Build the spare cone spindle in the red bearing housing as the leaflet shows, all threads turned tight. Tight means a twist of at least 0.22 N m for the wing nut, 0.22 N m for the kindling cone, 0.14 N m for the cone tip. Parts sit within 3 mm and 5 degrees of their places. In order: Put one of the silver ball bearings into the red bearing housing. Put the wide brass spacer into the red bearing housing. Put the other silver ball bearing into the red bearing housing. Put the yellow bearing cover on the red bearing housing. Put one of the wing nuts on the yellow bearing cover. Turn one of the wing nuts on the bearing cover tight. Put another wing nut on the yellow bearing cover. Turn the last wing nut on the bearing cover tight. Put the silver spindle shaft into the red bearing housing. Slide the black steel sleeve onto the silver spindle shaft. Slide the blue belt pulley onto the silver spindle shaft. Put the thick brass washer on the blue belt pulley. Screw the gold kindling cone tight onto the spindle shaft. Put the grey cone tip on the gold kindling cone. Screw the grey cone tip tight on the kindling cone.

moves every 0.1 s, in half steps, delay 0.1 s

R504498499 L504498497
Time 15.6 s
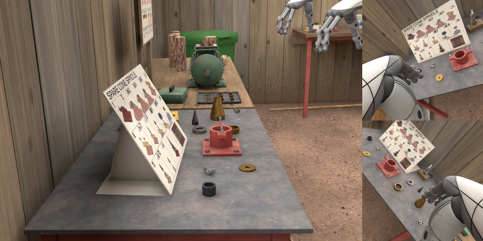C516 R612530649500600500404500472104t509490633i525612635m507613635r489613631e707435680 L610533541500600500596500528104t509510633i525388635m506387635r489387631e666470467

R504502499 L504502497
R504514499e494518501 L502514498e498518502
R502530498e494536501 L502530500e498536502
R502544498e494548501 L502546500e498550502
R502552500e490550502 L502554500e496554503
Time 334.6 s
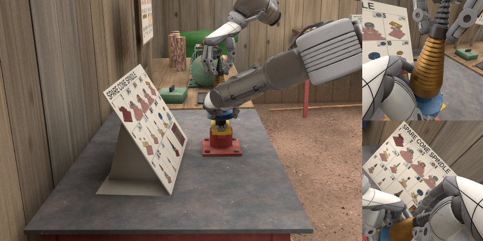C516 R530552566500600500402500479021t515529634i526565636m507567635r489543571e590467648 L533584565525569567591506459042t513486633i527404635m507451567r489453560e571523445

Rt501516496i498494497m499493497r500500498 Lt492453484
Rt502523493i498491496m499490496r500500497 Lt492453484
Rt502519494r500500497 Lt492453484
Rt502521493i498489496m500489495r500500497 Lt492453484
Rt502524492i498487496m500487495r500500497 Lt492453484
Rt502524492r500500497 Lt492453484
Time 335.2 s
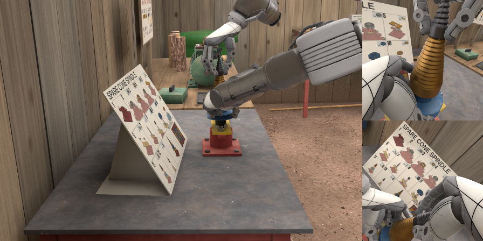C516 R530552566500600500402500479017t516533634i526565635m507566635r489543567e590467648 L533584565525570567591506459042t513485633i527403635m507451567r489453560e571523445

Rt502524492r500500497 Lt492453484
Rt502525491i497489496r500501497 Lt492453484
Rt501523492i497490496m499489495 Lt492453484
Rt500510497i499495498m499495498r500500499 Lt492453484
Rt500499500i501500500m500499500r500499502 Lt492453484
Ri501500500m500501500 Lt492453484
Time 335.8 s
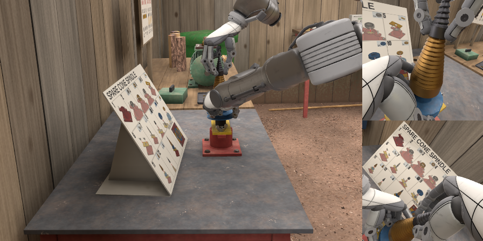C516 R530552566500600500402500479017t515532634i526564635m507566635r489544563e590467648 L533584565525569567591506459042t513485633i527403635m507451567r489453560e571523445

Ri500501500 Lt492453484
Rt500500499i500501500m500501500 Lt492453484
Rt500499500i500502500m500502500 Lt492453484
Rt499496500i500506500m500506500r500500501 Lt492453484
Ri499508500m500506500r500500503 Lt492453484
Rt500498500i499506500m500504500r500500505 Lt492453484
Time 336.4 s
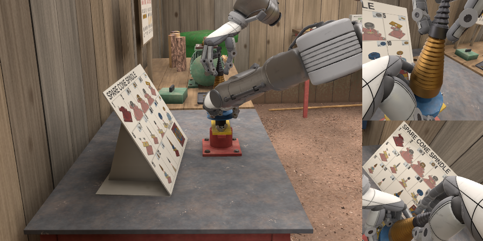C516 R530552566500600500402500479024t515529634i527568635m507570635r489543565e590467648 L533584565525570567591506459042t513485633i527403635m507451567r489453560e571523445

Rt500501500m500501500 Lt492453484
R502498502r500500503 Lt492453484
R501498504 Lt492453484
Rr500500501 Lt492453484
R503498504 Lt492453484
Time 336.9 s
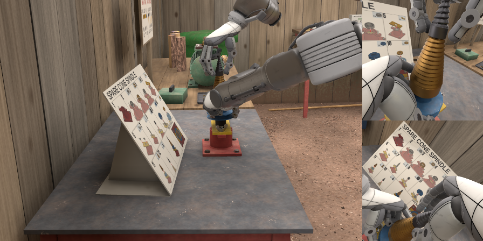C516 R530552567500600500402500479029t515528634i526574635m507574635r489543571e590467648 L533584565525570567591506459042t513485633i527403635m507451567r489453560e571523445

R502498502 Lt492453484
Lt492453484
Lt492453484
Lt492453484
Rt500502500i500498500m500498500 Lt492453484
Rt501504500i500495500m500495500 Lt492453484
Rm500495500 Lt492453484
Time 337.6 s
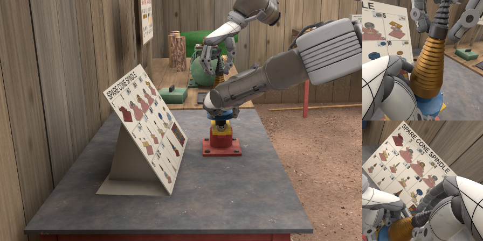C516 R530552567500600500402500479027t515529634i526573635m507573635r489543571e590467649 L533584565525570567591506459042t513485633i527403635m507451567r489453560e571523445

Rt501504500i500495500m500495500 Lt492453484
Ri500495500m500495500 Lt492453484
Rt500498500i500497500m500495500 Lt492453484
Ri500500499m500495500 Lt492453484
Rt501510497i499495498m500496498 Lt492453484
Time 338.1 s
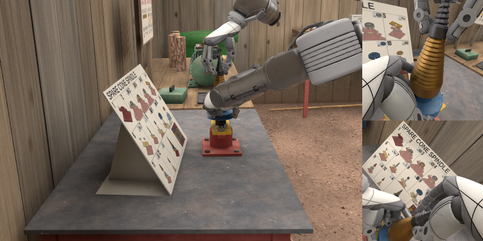C516 R530552567500600500402500479020t515530634i526567636m507565636r489543571e590467649 L533584565525569567591506459042t513486633i527404635m507451567r489453560e571523445

Rt503525493i498488496m499491495r500500497 Lt492453484
Rt503528491i498486496m499489494 Lt492453484
Rt502526491i498485495r500500497 Lt492453484
Rt502524491r500500497 Lt492453484
Rt502524491r500500497 Lt492453484
Rt502524491r500500497 Lt492453484
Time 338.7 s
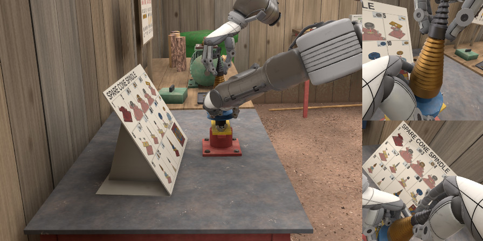C516 R530552567500600500402500479015t516534634i527567635m506562634r489543567e590467649 L533584565525569567591506459042t513485633i527403635m507451567r489453560e571523444

Rt502524492i497484495r500501497 Lt492453484
Rt502524492r500501497 Lt492453484
Rt502524491r500501497 Lt492453484
Rt502525491i496484494 Lt492453484
R502498498t502528489i496483493m500490495r500501498 Lt492453484
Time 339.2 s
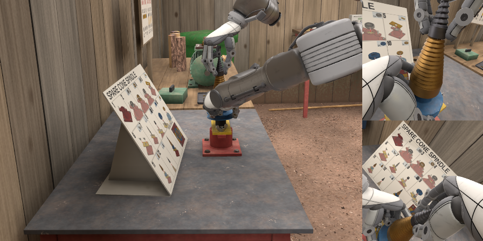C516 R530552567500600500402500479014t516534634i527566636m506562634r489544562e590467649 L533584565525569567591506459042t513485633i527403635m507451567r489453560e571523444

Rt503531487i496481492m500489494 Lt492453484
Rt503533486m499488494r500502499 Lt492453484
Rt503535485i496479492m499487494 Lt492453484
Rt503535485 Lt492453484
Rt502524491i497486495m500492496 Lt492453484
Rt500506499i499497499m500498499r500499500 Lt492453484
Rt500499500i500501500m500501500 Lt492453484
Rm500501500 Lt492453484
Rt500500499i500501500m500501500 Lt492453484
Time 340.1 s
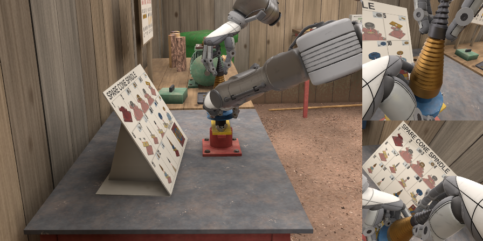C516 R530552567500600500402500479016t516532634i527567636m507563635r489546560e590467648 L533584565525569567591506459042t513486633i527403635m507451567r489453560e571523444

Rt500500499i500501500m500501500 Lt492453484
Rt500498499i500504499m500504499 Lt492453484
Rt499495500i499505500m500509500r500499504 Lt492453484
Rm500511500r500499506 Lt492453484
Rt500498501i499502500m500506501r500500507 Lt492453484
R502500500t500501501r500499506 Lt492453484
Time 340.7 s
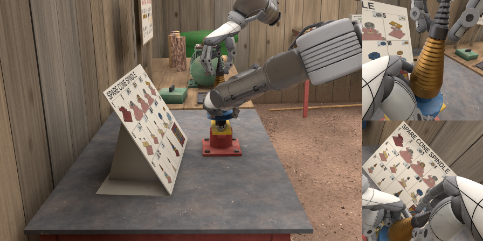C516 R530552567500600500402500479029t515527634i526573636m507572634r489545564e590467648 L533584565525569567591506459042t513485633i527403635m507451567r489453560e571523445

R504500497r500499505 Lt492453484
R503498495t500501500 Lt492453484
R503498495 Lt492453484
Lt492453484
Lt492453484
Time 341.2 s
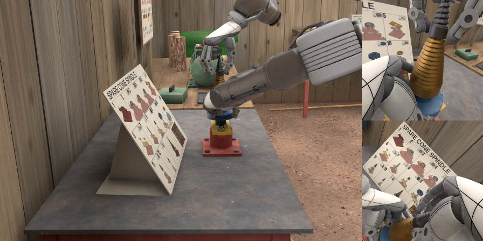C516 R530552566500600500402500479029t515528634i526573635m507574635r489544571e589467648 L533584565525569567591506459042t513485633i527403635m507451567r489453560e571523445

Lt492453484
Rt500501500 Lt492453484
Rt501504500i500497500m500497500 Lt492453484
Rt501505500i500496500m500496500 Lt492453484
Rt501505500i500496500m500496500 Lt492453484
Rt500499500i500495500m500496500 Lt492453484
Ri500495500m500496500 Lt492453484
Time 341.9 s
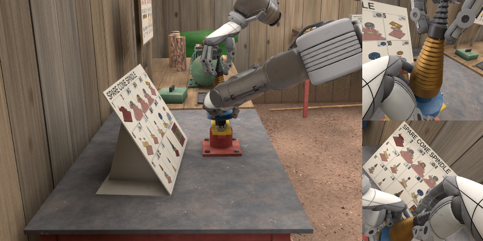C516 R530552566500600500402500479021t515532634i526569635m506570635r489544571e589467648 L533584565525569567591506459042t513485633i527403635m507451567r489453560e571523445

Ri500495500m500495500 Lt492453484
Ri500495500m500495500 Lt492453484
Rt500501500i499495500m500501500 Lt492453484
Rt501511498i499497499m500497499 Lt492452484
Rt503525492i498491496m500490495r500500497 Lt492453484
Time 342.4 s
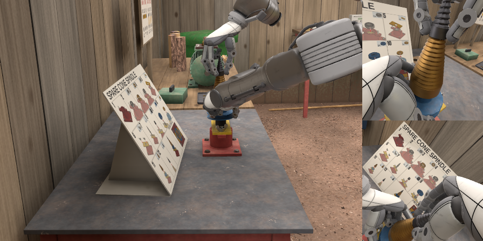C516 R530552566500600500402500479019t515529635i526563636m507566635r489544571e589467648 L533584565525569567591506459042t513485633i527403635m507451567r489453560e571523445

Rt503529490i498489495m499487494 Lt492453484
Rt502526491i497487495r500500497 Lt492453484
Rt502526491i497487495m499486494r500500497 Lt492453484
Rt502526491r500500497 Lt492453484
Rt502526491r500500497 Lt492453484
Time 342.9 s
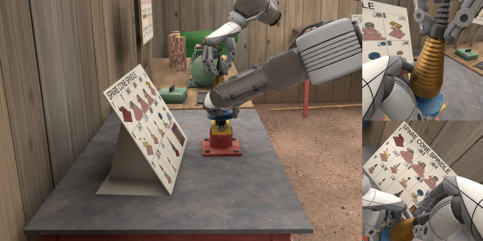C516 R530552566500600500402500479016t516533634i525563635m506566635r489544567e589467648 L533584565525569567591506459042t513485633i527403635m507451567r489453560e571523445

Rt502526491r500501497 Lt492453484
Rt502526491r500501497 Lt492453484
Rt502526491r500501497 Lt492453484
R502498500500502500500t502526491 Lt492453484
R502498500500512500500t502526491r500501498 Lt492453484
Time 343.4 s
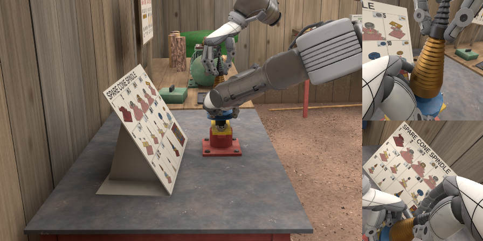C516 R530552566500600500402500480016t516533634i526563635m506566635r489545562e589467648 L533584565525570567591506459042t513485633i527403635m507451567r489453560e571523445

R502498500500524500500t501526491 Lt492453484
R502498500500536500500t501526491r499502499 Lt492453484
R502498500500544500500t501527490i497487495m500485493e480492463 Lt492453484
R502498500500536500500t502531487i497485494m500483492 Lt492453484
Rt502534486i497485494m500481491 Lt492453484
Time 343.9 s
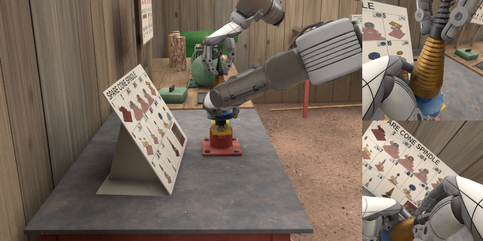C516 R530552566500600499400500508015t516533634i525562635m506566635r488547560e586466642 L533584565525570567591506459042t513485633i527403635m507451567r489453560e571523445

R502498502502506500500t503536484i497484493m499480490 Lt492453484
Rt503536484 Lt492453484
Rt503536484i497485494 Lt492453484
Rt502535485 Lt492453484
R502498500500506500500t502535485 Lt492453484
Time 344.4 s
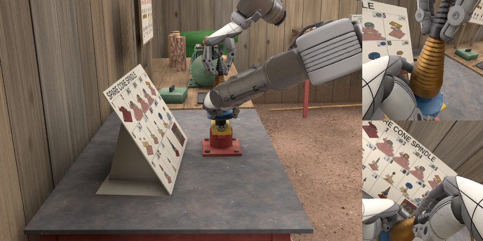C516 R530552566500600500400500510014t516534634i527561635m506566635r488547560e586465641 L533584565525570567591506459042t513485633i527403635m507451567r489453560e571523445

R502498500500526500500t502535485 Lt492453484
R502498500500542502500t502535485 Lt492453484
R504498499500532502500t502535485 Lt492453484
Rt502535484i496487494m500479489 Lt492453484
Rt500527489i497493497m500482491 Lt492453484
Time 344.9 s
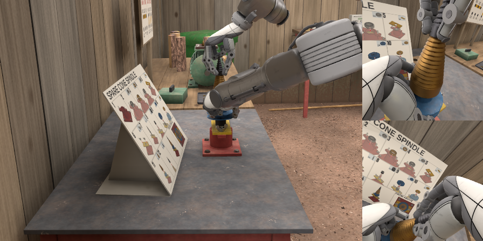C516 R530552566500600500405500530012t516534634i527558634m506567636r488547560e583465636 L533585565526569567591506459042t513485633i527403635m507451567r489453560e571523445

Rt500527489m499481491 Lt492453484
Rt500527490i497493497 Lt492453484
Rt500522492i498494498m498483493 Lt492453484
Rt500511497i499497499m499491497 Lt492453484
Rt500500499i500499500m500499500 Lt492453484
R502498502t500499500i500500499m501500500 Lt492453484
